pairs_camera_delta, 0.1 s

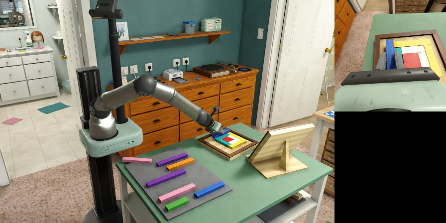R 308 112 1559, 62 40 67, 60 30 -74, 23. Base. Camera 783, -2 -92 -40

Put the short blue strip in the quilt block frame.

position x=+0 y=+5 z=+1 rotation rx=+0.0 ry=+0.1 rz=+0.0 grip=-11
